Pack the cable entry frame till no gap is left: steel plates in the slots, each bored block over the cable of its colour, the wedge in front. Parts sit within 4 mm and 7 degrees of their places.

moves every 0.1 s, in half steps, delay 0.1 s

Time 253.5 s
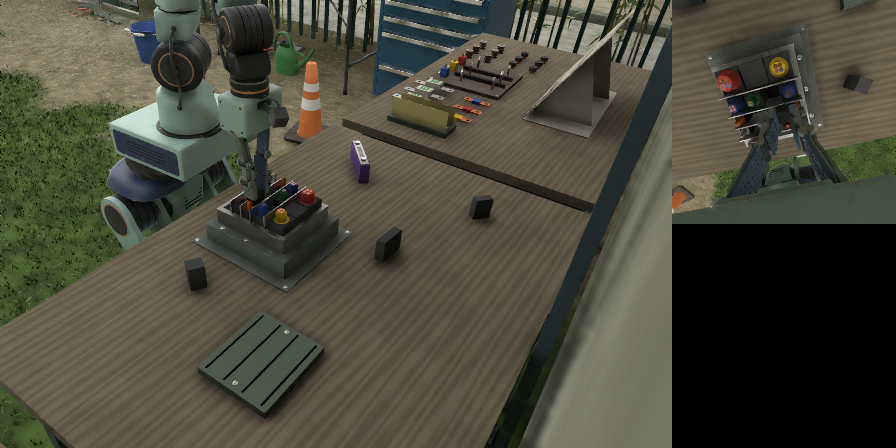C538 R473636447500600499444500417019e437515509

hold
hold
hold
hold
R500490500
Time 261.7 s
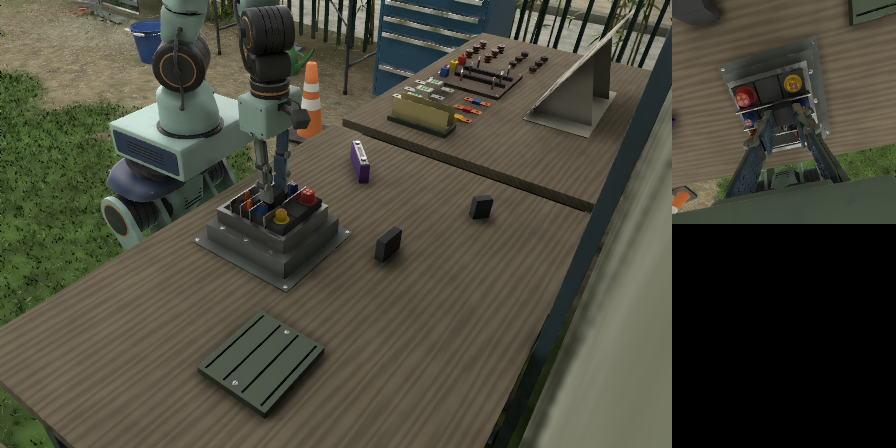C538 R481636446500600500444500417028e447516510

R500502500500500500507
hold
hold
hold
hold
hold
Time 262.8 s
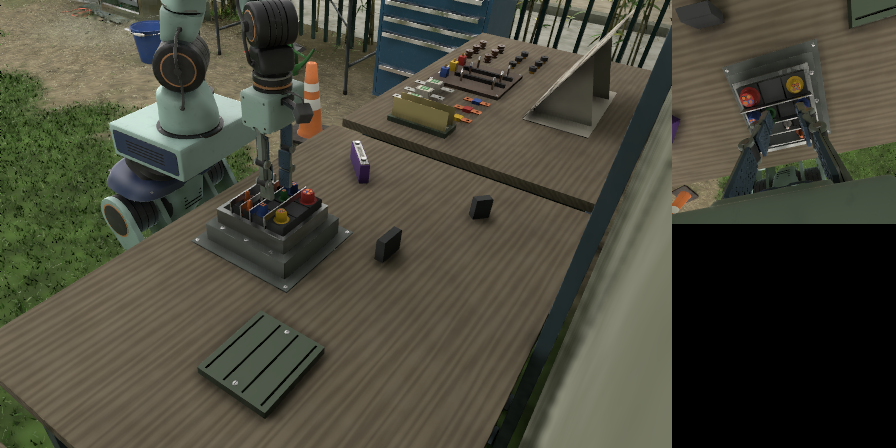C538 R484632446500600500443500418044e445516511

R595496528500510500500
R603500530500514500500
R603500530500518500500
R603500530500520500500e572528524
R603500530501520498500e572532524
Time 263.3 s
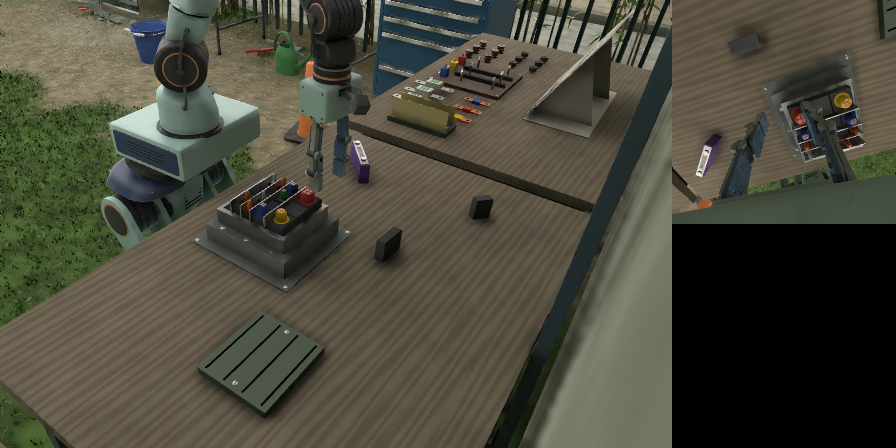C538 R511631454499600500433499426054e464522516

R606500529501522498500
R605498528500524497500
R606500529500524497500
R603500530501522498500
R603500530501522498500
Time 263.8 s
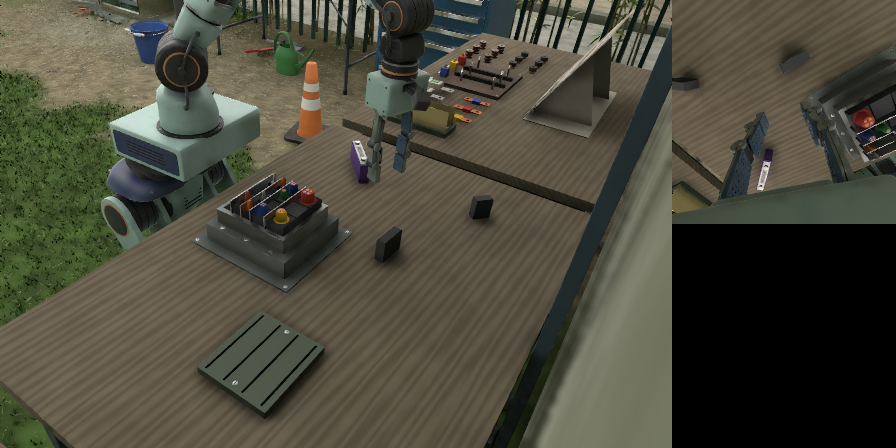C538 R540631462499600500418499442054e483533521

R603500530498522499500
R605502528498524499500
R605508528501522498500
R603514527501522498500
R600520527500520497500
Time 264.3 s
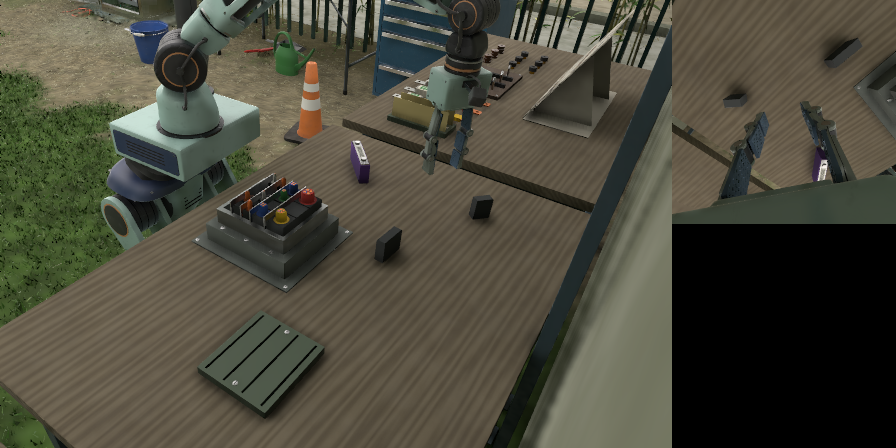C538 R568632470498600500408499461054e499550519

R593530526500518497500
R581540522500514497500
R559546513500510497500
R536544507500508497500
R516536503
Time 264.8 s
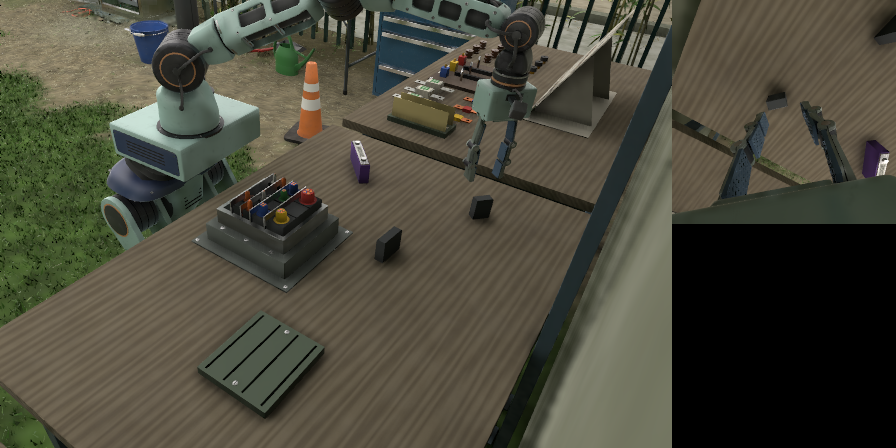C538 R589643476498600500403498474054e510568513

R506528500
R503516500
R501510498e502506507
hold
hold
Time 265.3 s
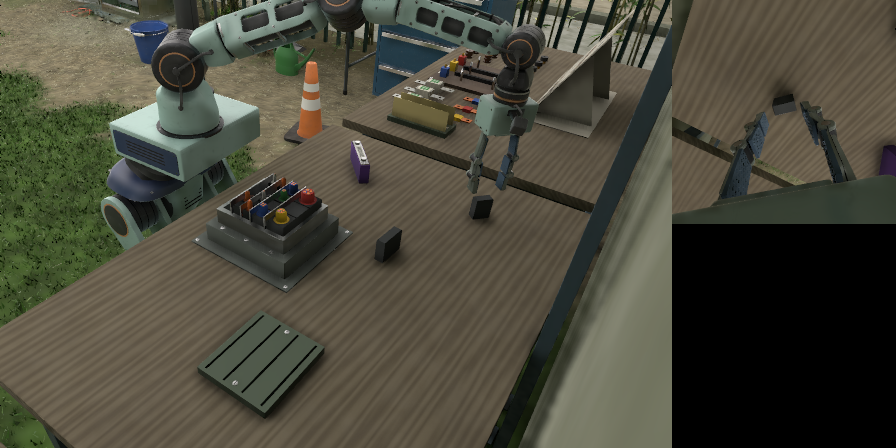C538 R590648477500600500403499475054e511570514

R500498500500502500500
hold
R500500500500500500500
R500502500
R500514500
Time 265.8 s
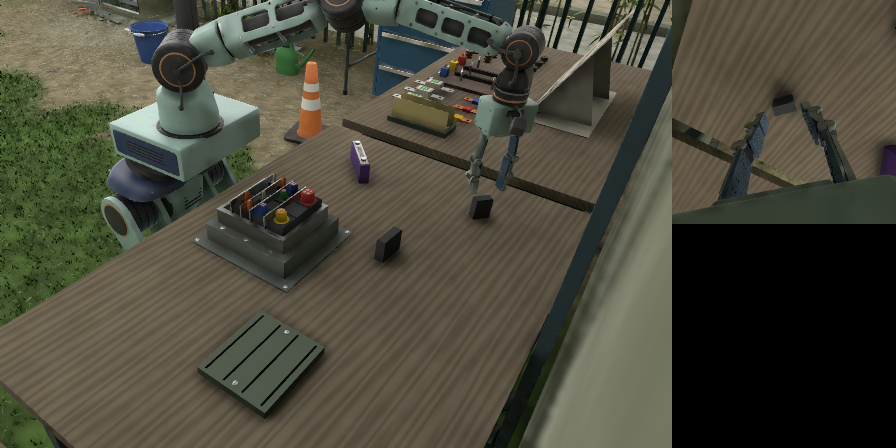C538 R590648477500600500403500476054e511570514

R498526499
R498530499
R500526500
R500520500
R499512502
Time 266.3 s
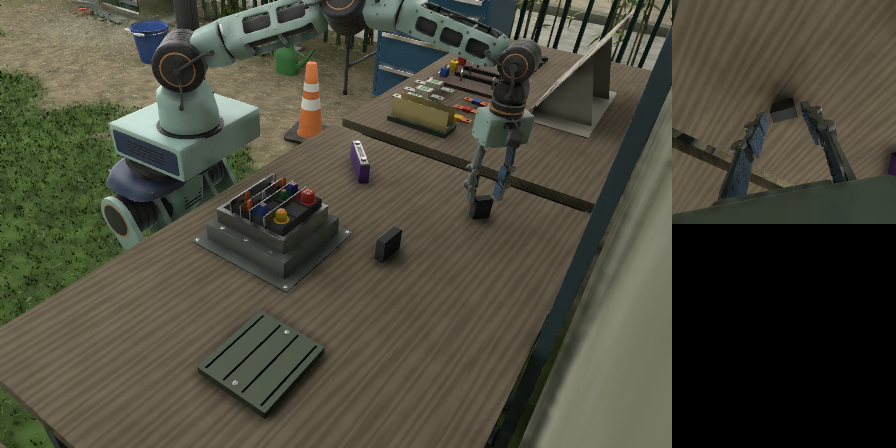C538 R590654476500600500403499476054e512572514

hold
hold
R501500498
R501502498500500500460
R500502500500500500460
R500500500500500500460
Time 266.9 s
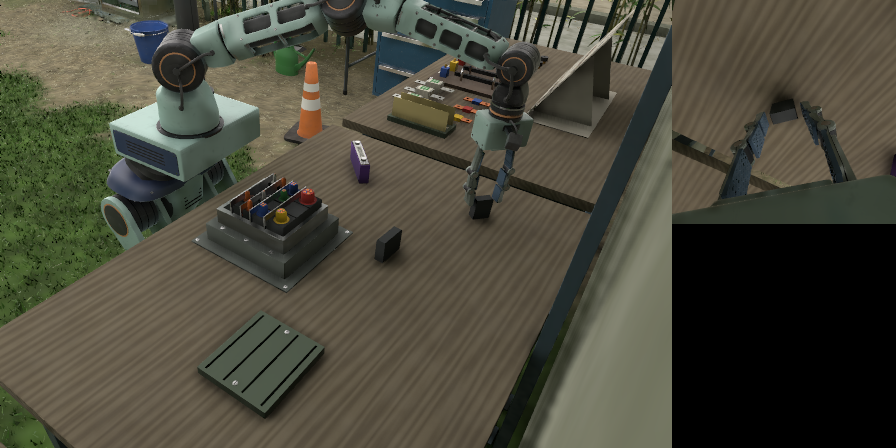C538 R590656476500600500403499476047e512573515

R500498500500500500460
R500500500500500500490
R500500500500500500490
R500500500500500500490
hold
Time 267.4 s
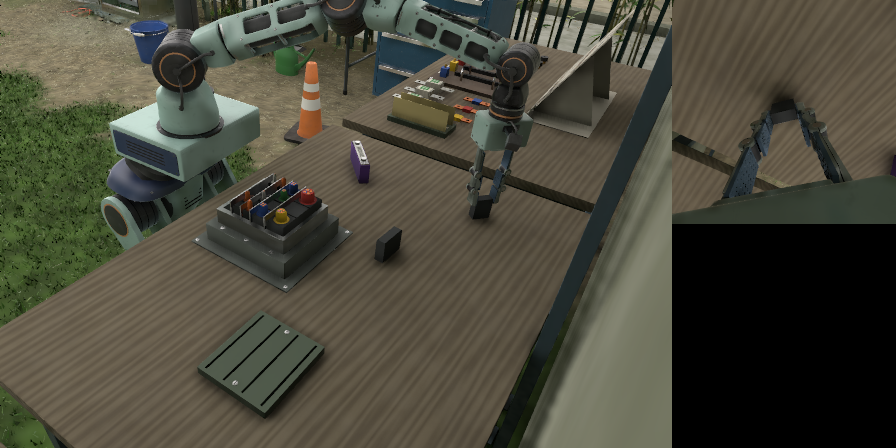C538 R590656476500600500403499476038e512573515

hold
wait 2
R500488500
R500472500
R496448499500498500500
R490428499500496500500
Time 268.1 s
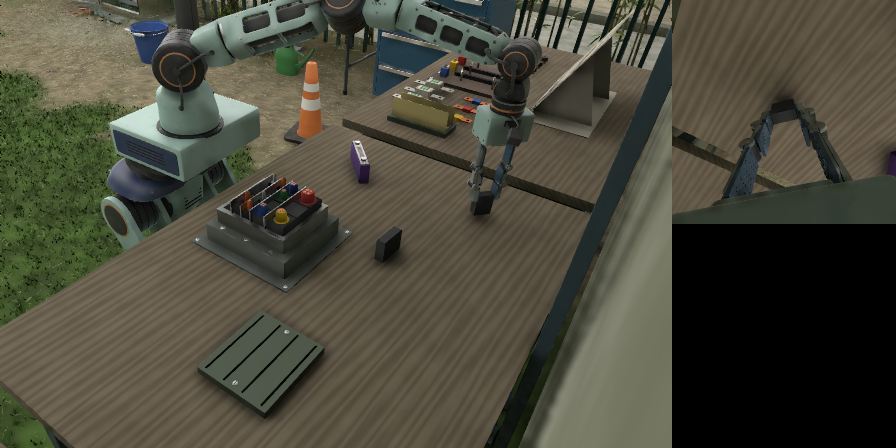C538 R590650476500600500403500475038e511570514

R477412496500494500500
R461408493500492500500
R441414489500488500500e461428525
R422428487502484501500
R408448485500482503500
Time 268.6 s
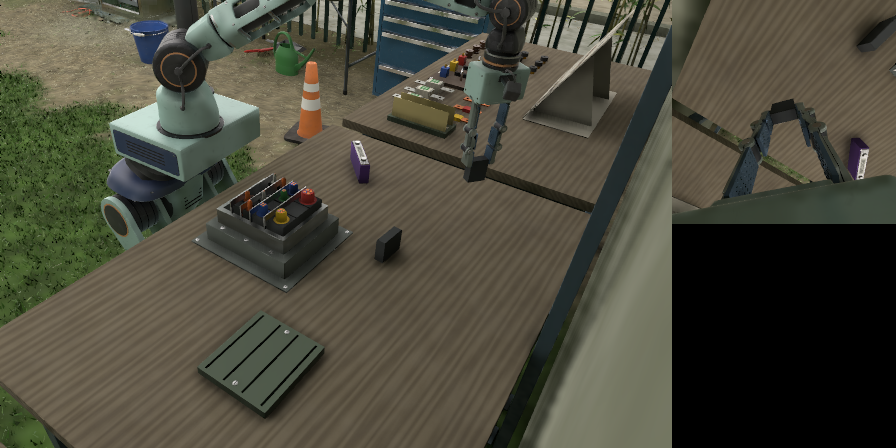C538 R580629474501600500405501467038e504557517

R399466483499480502500
R395480482499478502500
R392488482500476503500
R393494481500476503500
R392494479500478503500e426446503
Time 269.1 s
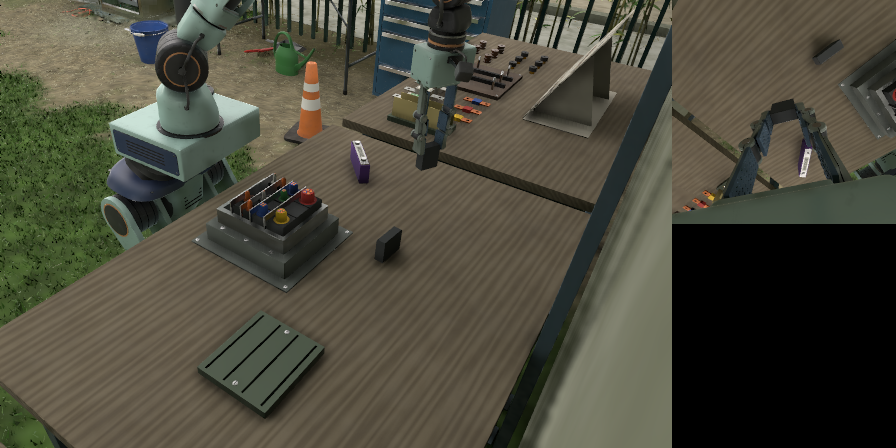C538 R552622470501600500414500449038e485535523

R392494482499478502500e425452499
R392496482499478502500
R392496479500478503500
R393496481500478503500
R393498481499478502500
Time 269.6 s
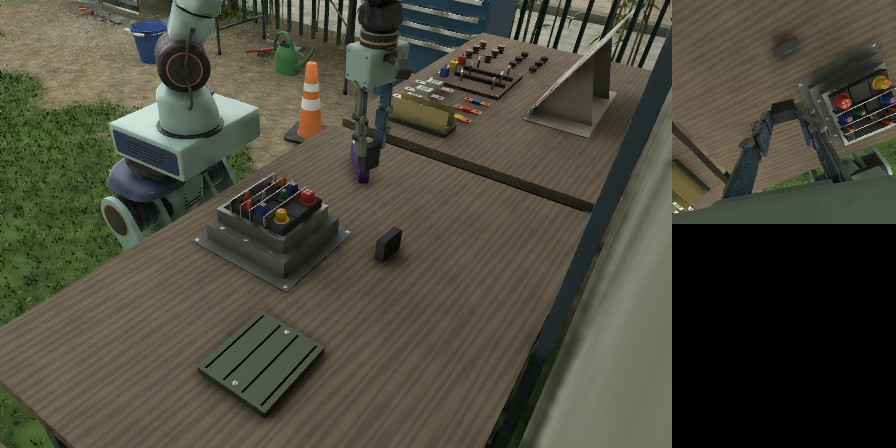C538 R523620465500600500426500432038e463521521

R392498482499478502500
R392500479500482503500
R396500480500484503500
R401502481500486503500
R409506484500490500500
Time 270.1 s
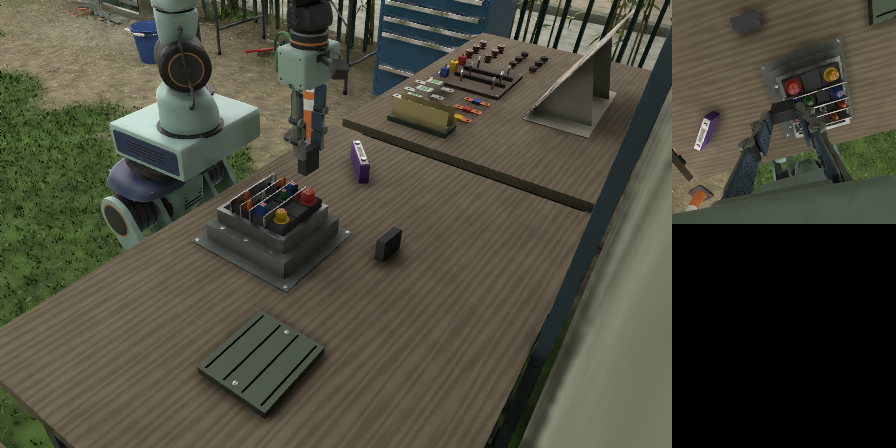C538 R494620460500600500440500420038e433514511

R429516488500494500500e425506471
R452524491e462504483
R478526495e497502497
R494524498e515500504
R500516500499500502500
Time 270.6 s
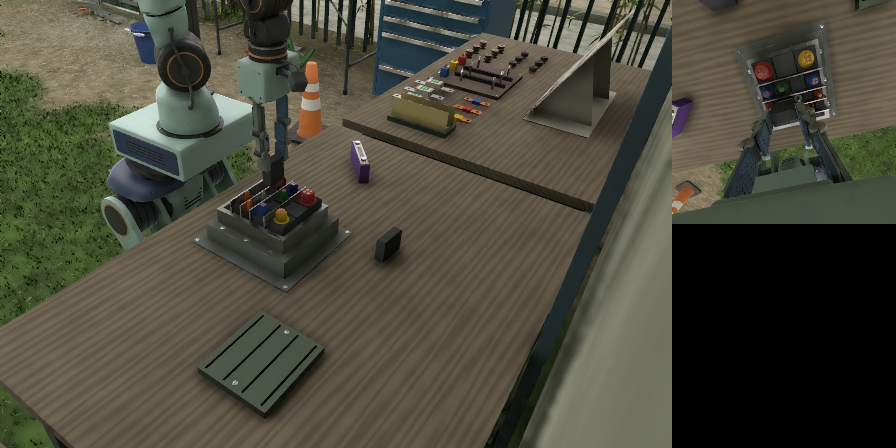C538 R480626457500600500443500418038e416515504

R500510500
hold
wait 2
R502502501
R503504503
R502506501
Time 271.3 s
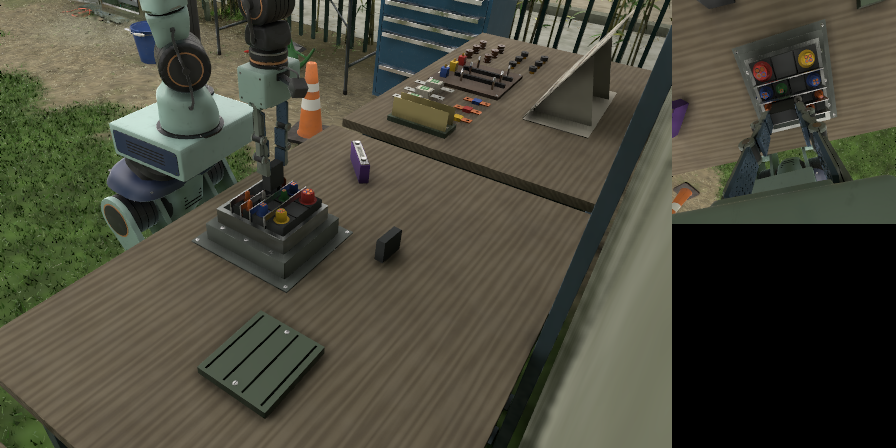C538 R480628457500600500443500418038e420515505

R500508500
R500510500
R500510500
R500510500
R500510500
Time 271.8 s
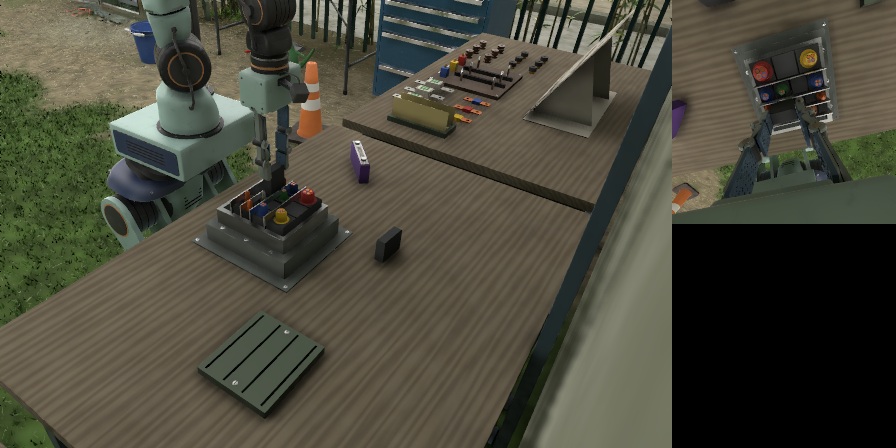C538 R480630457500600499444500417038e422515506

R500510500
R500510500
R500510500
R500510500
R500510500
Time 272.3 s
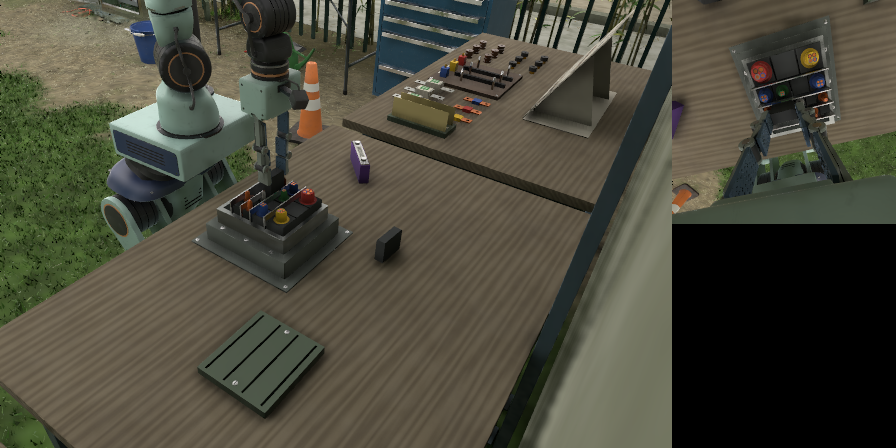C538 R480633457500600500443500418038e426515507

R502510501
R500510500
R500508500
R500506500500500500510
R500502500500500500507
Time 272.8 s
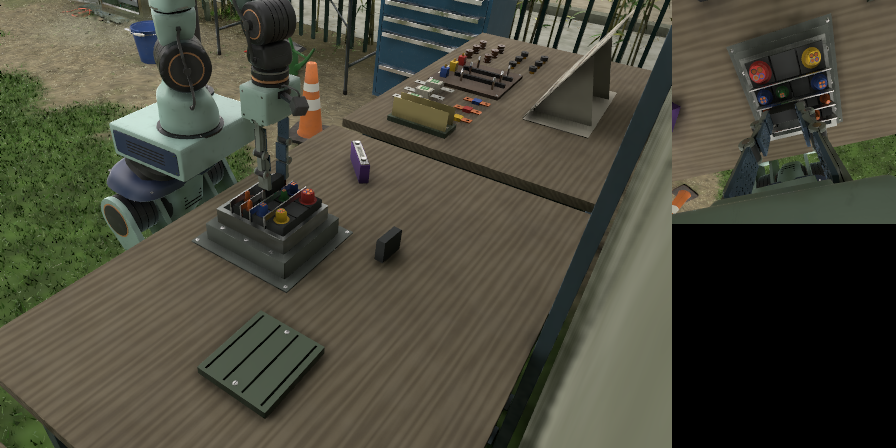C538 R480635457500600500443500418038e429514509

hold
hold
hold
hold
R503490500
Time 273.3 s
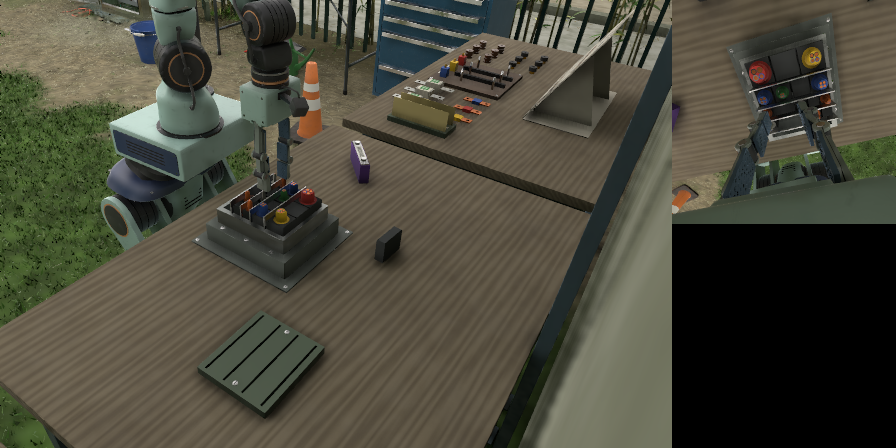C538 R480636457500600500443500418045e430514509

R506480500500498500489
R518478494500492500500
R536482488500484500500
R550490487500474500500
R553494487500466500500
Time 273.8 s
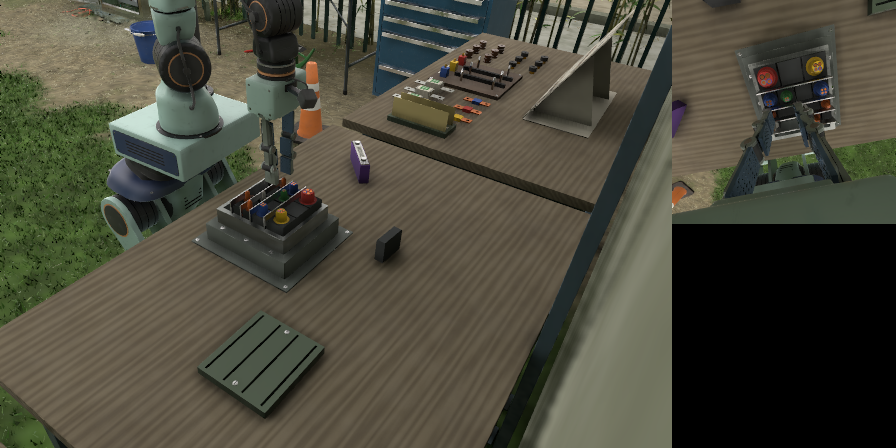C538 R484631456500600500449500414034e433514510

R553498484500462500500
R553500484500462500500
R553500484498462499500
R551500486500462497500
R553500484501460498500
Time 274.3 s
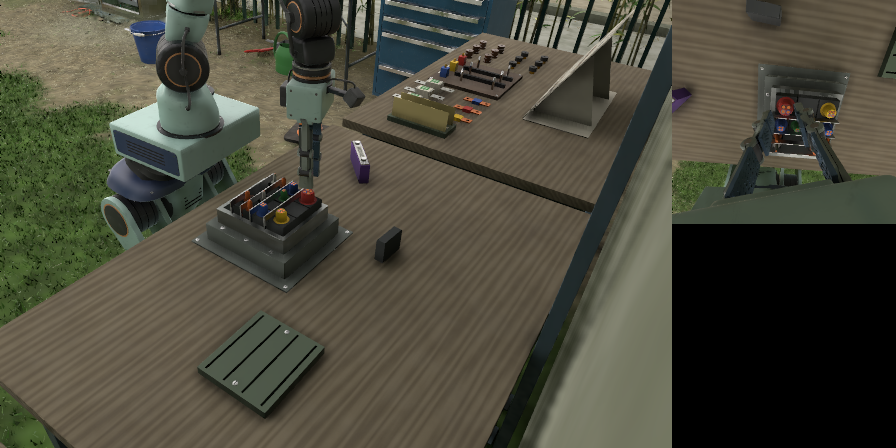C538 R500631452500600500484500401034e457519515

R553500484500462500500
R553500484498462499500
R553500484498462499500e541518492
R551502486498462499500e539520491
R551506486498462499500e537520487
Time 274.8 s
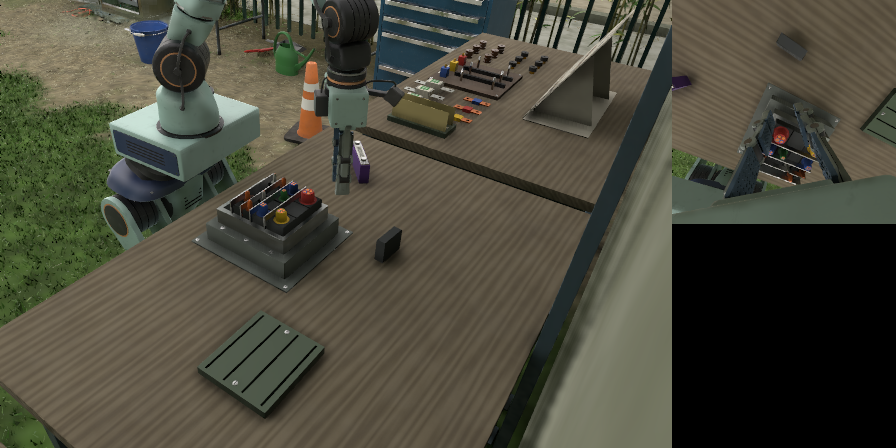C538 R515631448499600500520500402034e469524512

R551508486500462497500
R551510486501462498500
R550514484500462500500
R548520486498462499500
R543528489498462499500
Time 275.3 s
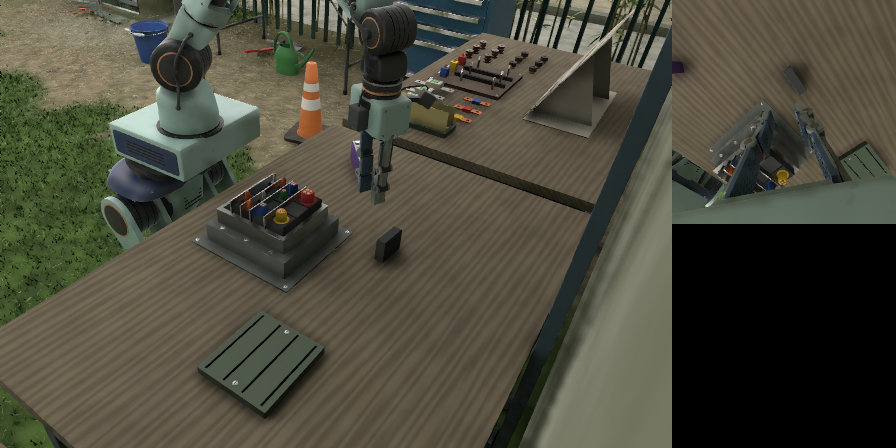C538 R527634444499600500551501414034e477529508

R537534490498462499500
R529540490500466497500
R518540494500474497500
R508534496498484499500
R504526498500492500500
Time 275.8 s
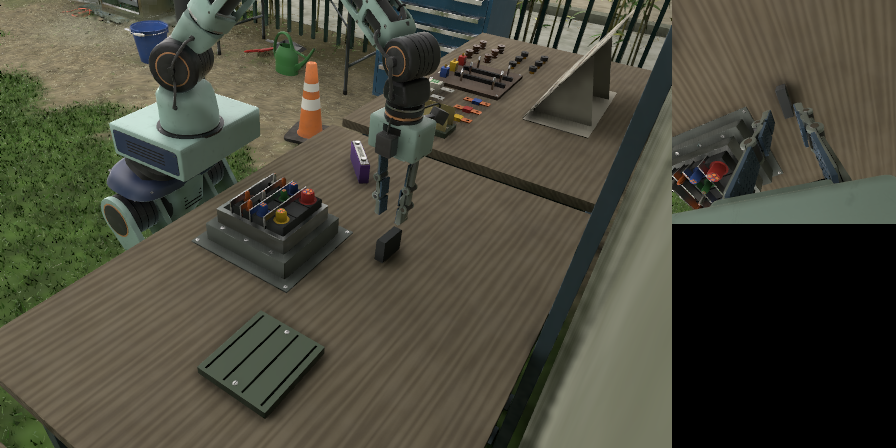C538 R536644441500600500577500436034e485536502

R502516501500498500500
R500510500
hold
hold
hold
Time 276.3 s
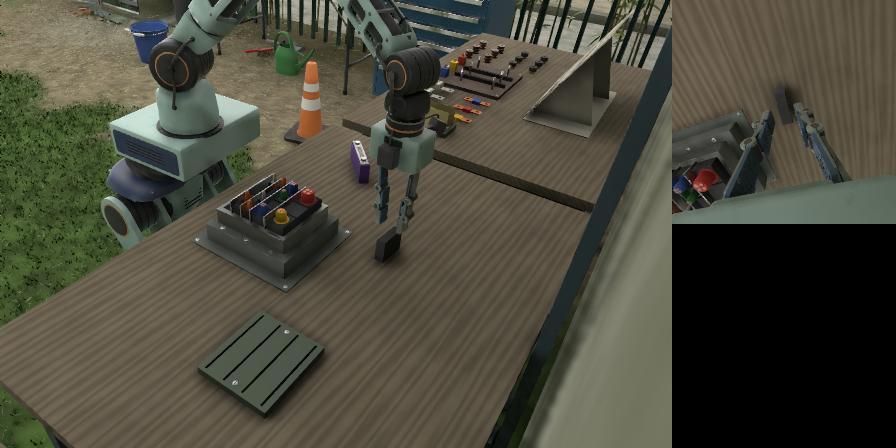C538 R537648441500600500578500437034e486537501

R500508500e507504504
R500518500e510508503
R502526501
R500528500
R501526498
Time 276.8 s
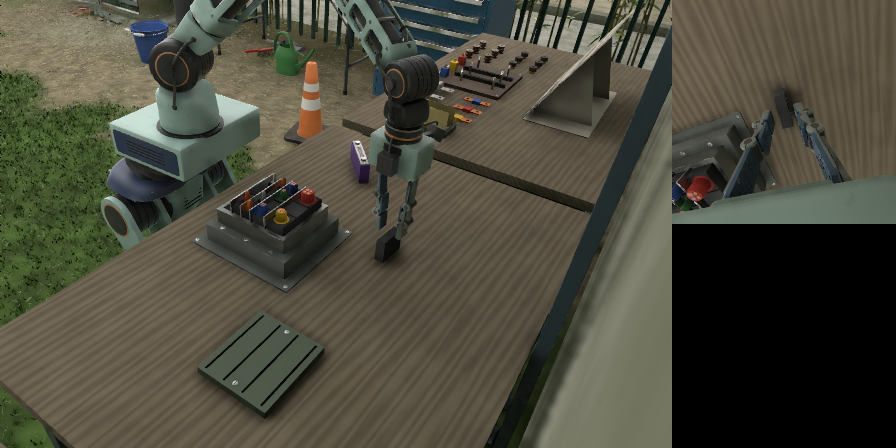C538 R537652441500600500578500437034e488539501

R501518498
R500510500
R500506500
R500504500
hold
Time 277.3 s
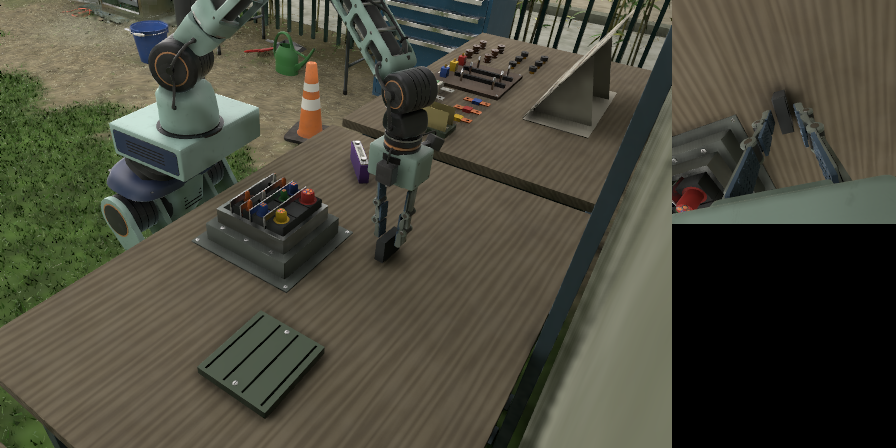C538 R537656441500600500578500437034e489540500

hold
R500500500500500500466
hold
hold
hold
hold
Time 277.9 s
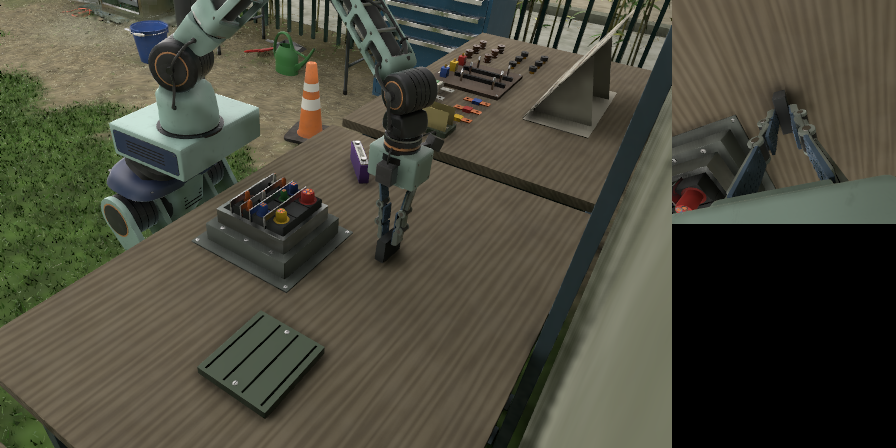C538 R537656441500600500578500437019e489540500

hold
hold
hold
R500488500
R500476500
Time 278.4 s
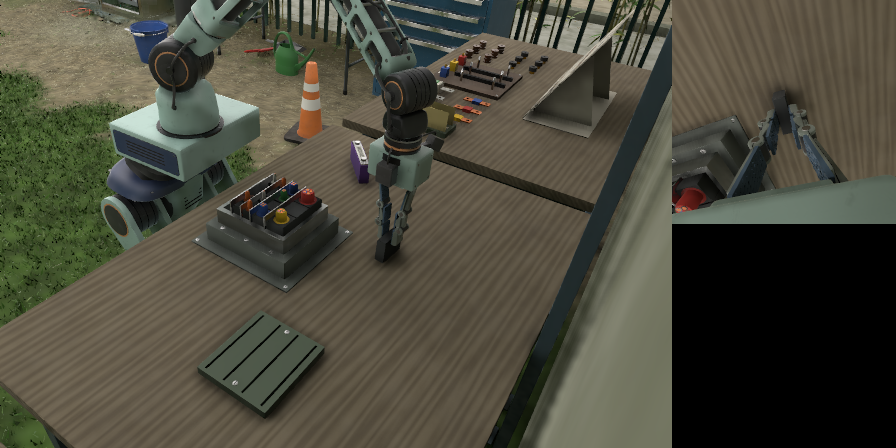C538 R537655441500600500578500437018e489540500

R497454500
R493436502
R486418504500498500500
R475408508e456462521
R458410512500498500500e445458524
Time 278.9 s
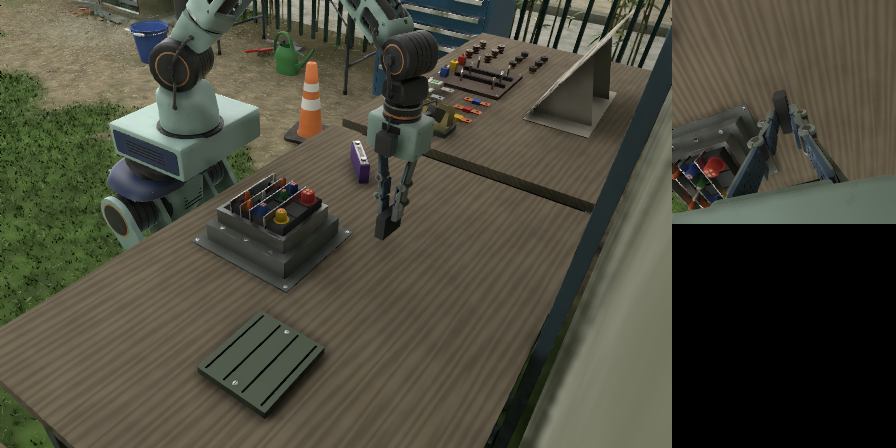C538 R535639442500600500578499438019e483534502

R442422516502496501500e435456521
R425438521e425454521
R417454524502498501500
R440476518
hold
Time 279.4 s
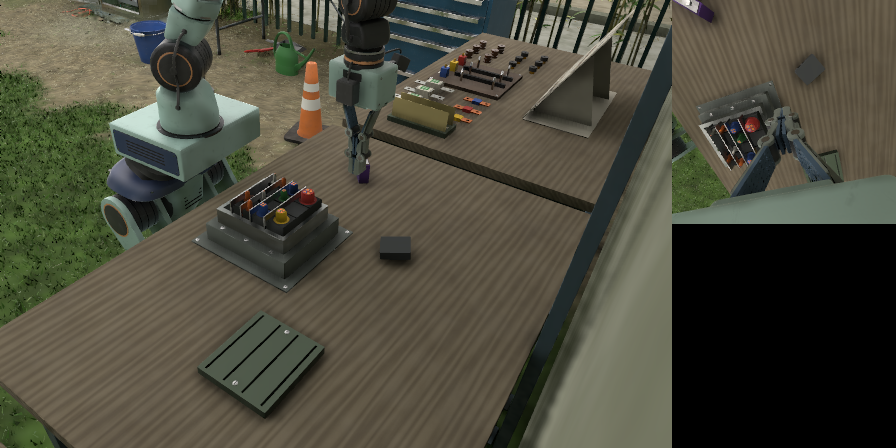C538 R516621447501600500580499440000e460520509

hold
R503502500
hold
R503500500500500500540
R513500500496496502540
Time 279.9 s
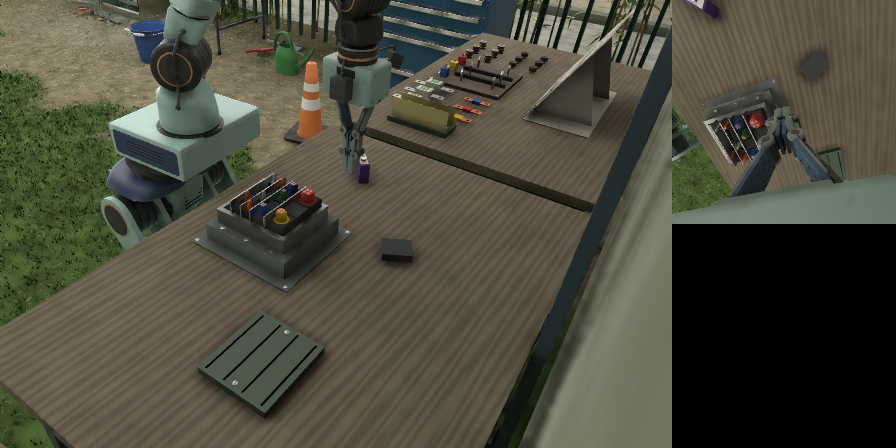C538 R516621447500600500580500440000e461521509

R526498501490492502540
R545500499482488506540
R564502499477484509540
R574504499473480511536
R572506501470478511500
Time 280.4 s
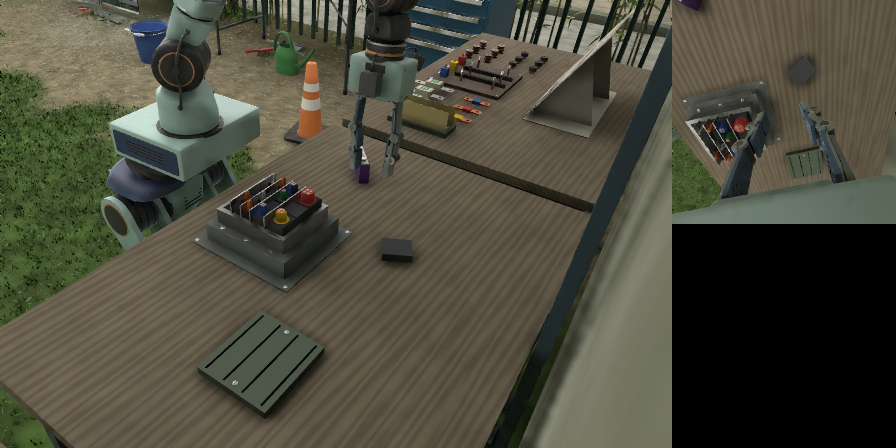C538 R527621447496599486586496449059e466523512

R565512500470478511500
R555526500470478511500
R533542499471478510500e538526545
R513556498469478508500
R501566498468478510500
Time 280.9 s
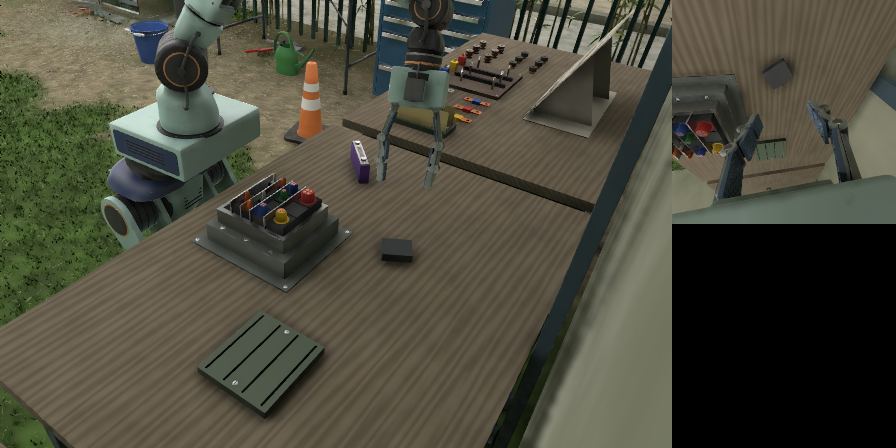C538 R541628447491590458595495469073e479530521

R498574499470478511500
R500576497471478510500
R500570497472480508500
R500560500478484508500
R500548500484488507500
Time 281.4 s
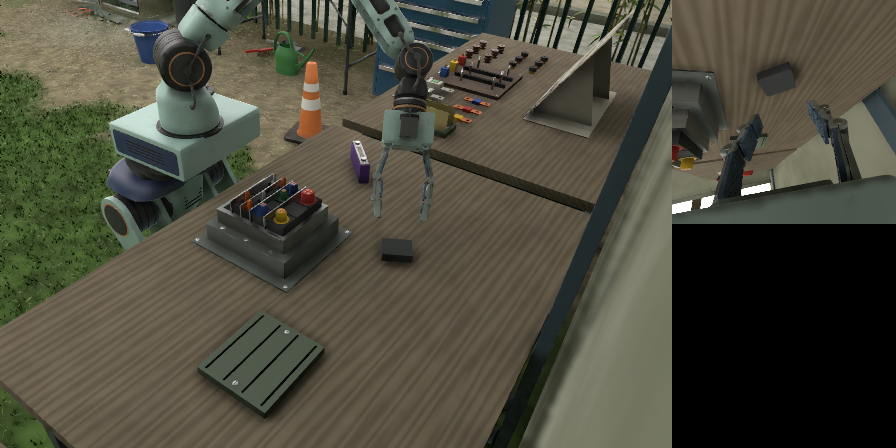C538 R541648446495575434599498490073e489541536

R498534499
R499524502497498500500e514524517
R500516500
R500508500
hold
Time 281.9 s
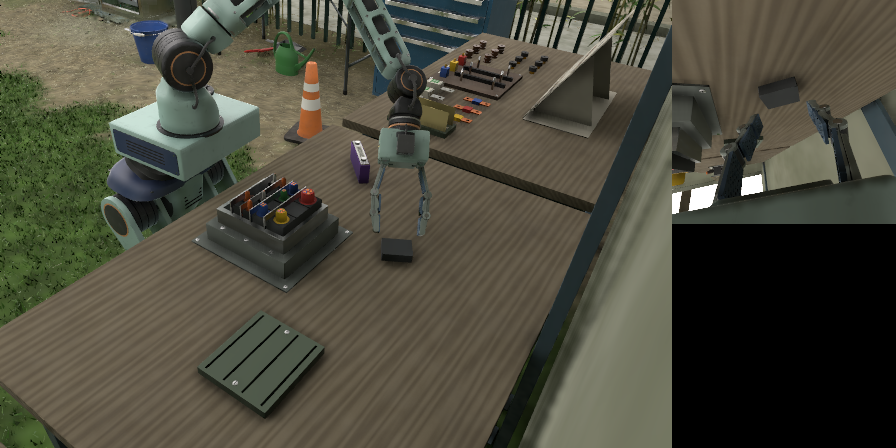C538 R541655446496571429600500494073e495550543

hold
R500502500
R500510500
R500520500
R502528501
R500530500
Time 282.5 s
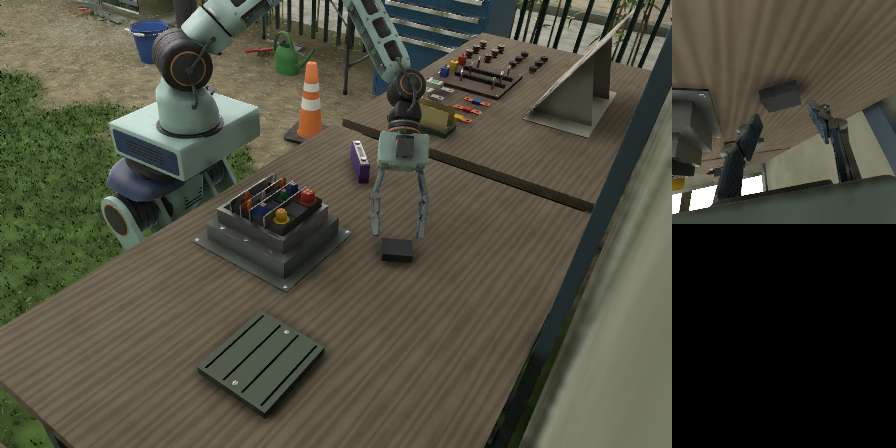C538 R541657446496571429600500494073e496552543

R500528500
R502522501
R502514501
R500506500
hold
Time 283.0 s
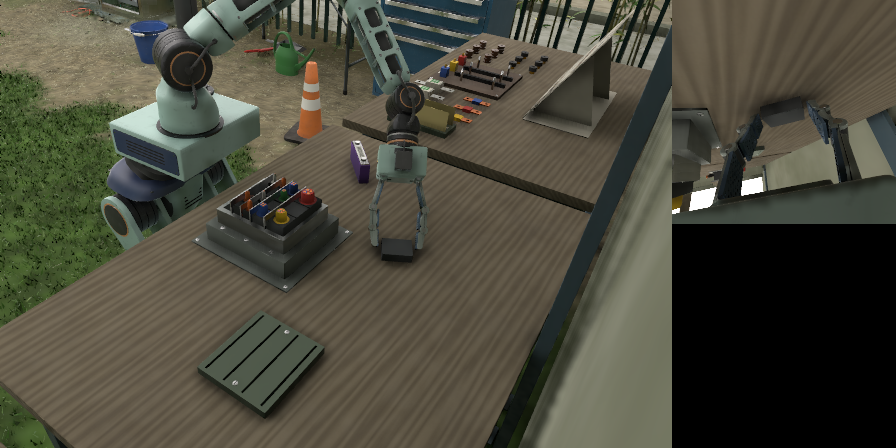C538 R541664446496571429600500494073e499556544

R500500500500500500460
R500500500500500500460
R500500500500500500460
R500500500500500500460
R500500500500500500490
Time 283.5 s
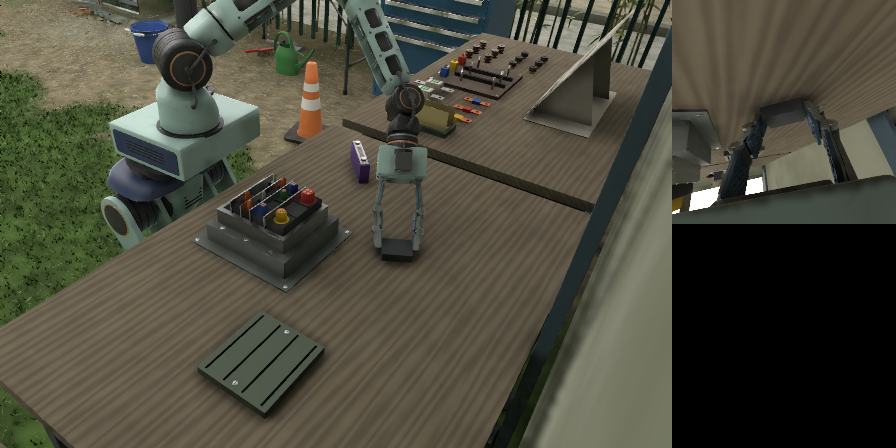C538 R541664446496571429600500494058e499556544

R500500500500500500490
R500500500500500500490
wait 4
R500492500
R500486500
R498480499
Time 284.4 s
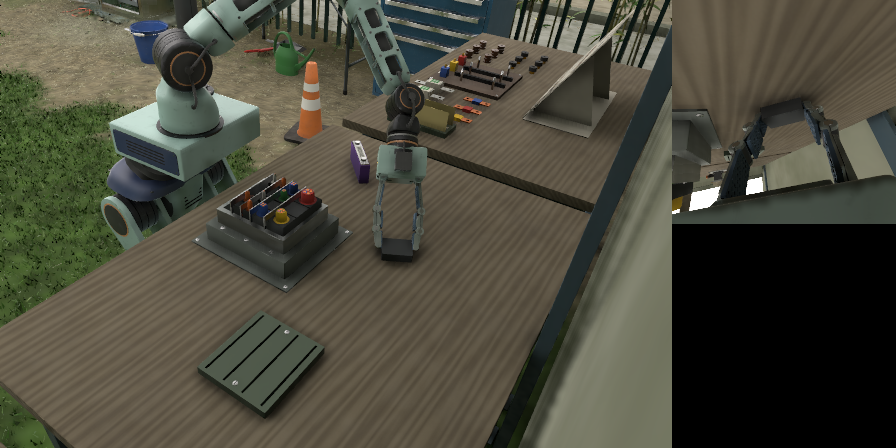C538 R541663446496571429600500494058e498555544

R498480499502500501500
R499480502507500501500
R502480501514500499500
R500480500523500498500
R502480501531500497500
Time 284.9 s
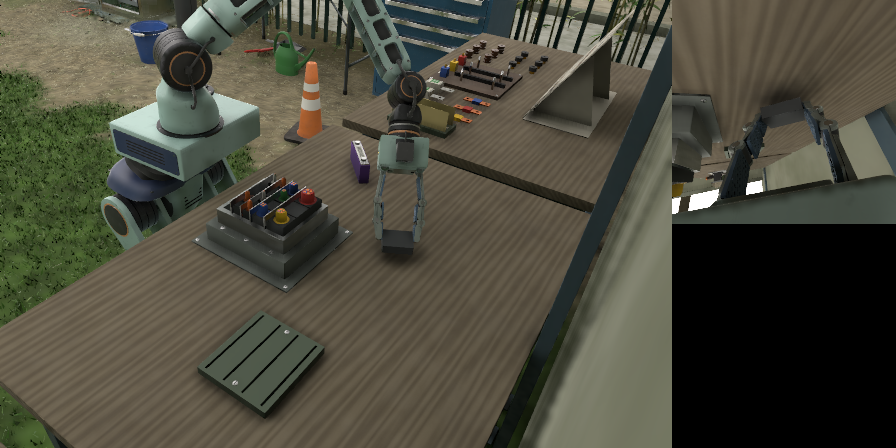C538 R541658446496576435600500494058e494546535

R500480500537500497500
R499480502538500498500
R500478500539500497500
R500478500539500497500
R500480494539500497500
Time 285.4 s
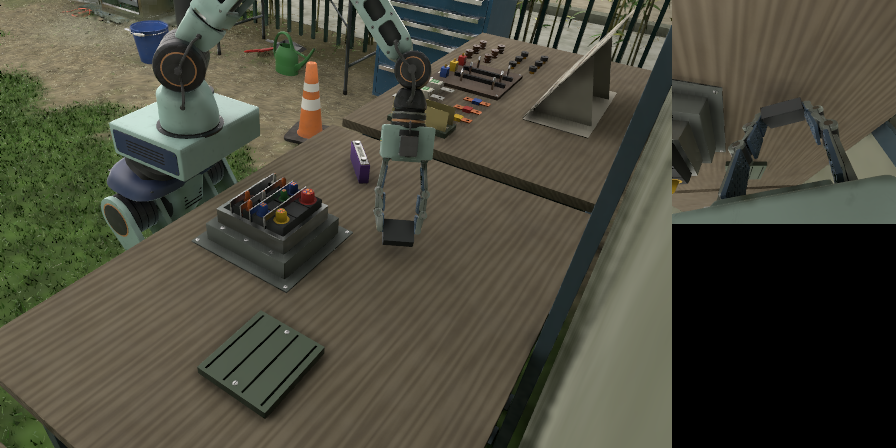C538 R541652447498593464600500494058e484534510

R501486490539500497500
R500492487539500497500
R499496483539498497500e500520429
R500498482539498497500
R500498482539500497500
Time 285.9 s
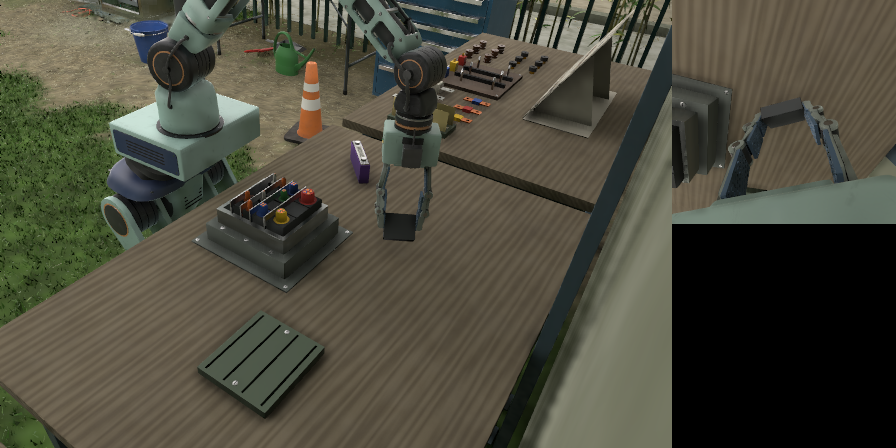C538 R541650443500600500600500494058e482537491

R498500480538500498500
R498500480538500498500
R499502483539500497500
R499506483539500497500
R499510486538500498500
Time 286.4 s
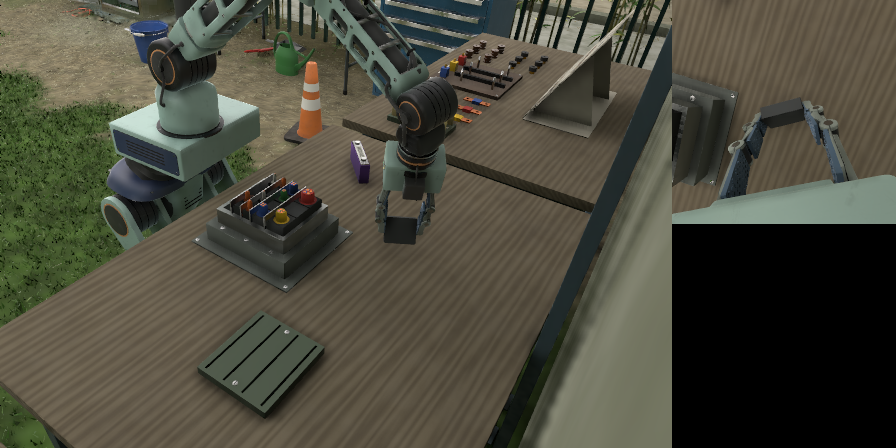C538 R541650439502593536600500494058e483551470

R499514489538500498500
R500518494537500497500
R498520499534502497500
R500520503528502498500
R502520501520500498500
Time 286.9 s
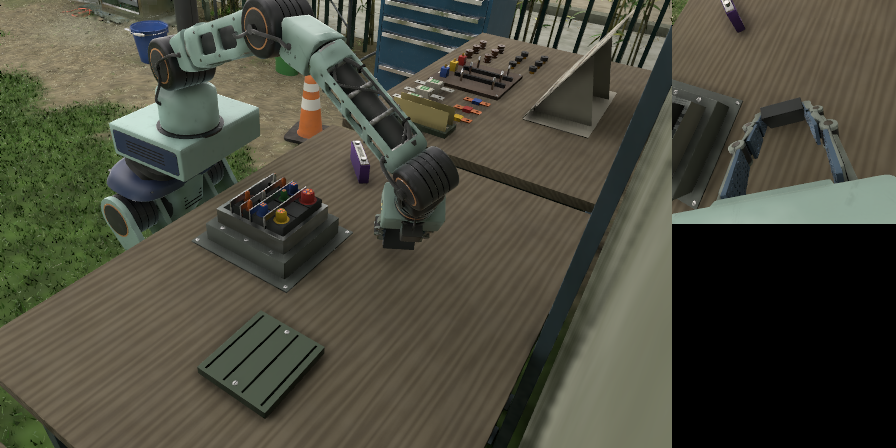C538 R541654437504576565600500494058e484572453

R500520500511500499500
R500518500
R500512500
R500508500500500500500
R500506500
